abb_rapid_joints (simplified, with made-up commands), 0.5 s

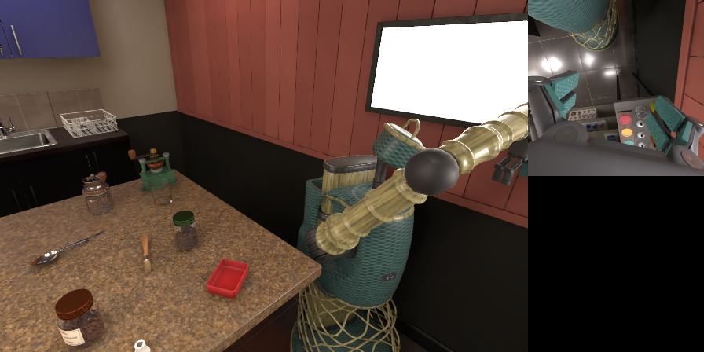R joints 143 -6 106 84 143 99 -77, 287 334 234, 0 0 -100, 0 100 0, 112. Torso joints 407. Base. Camera 860 -704 637, -87 26 -41, 29 96 0
MoveAbsJ [143.2,-6.4,105.9,83.7,142.5,99.4,-77.3], v10, fine, tool0;
g_MoveTo 112.0;
Set_torso [406.8];
Set_base [0.0,0.0,0.0];

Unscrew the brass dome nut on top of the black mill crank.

MoveAbsJ [143.1,-6.3,105.8,83.8,142.5,99.4,-77.3], v150, fine, tool0;
Set_base [-0.2,0.0,-8.4];
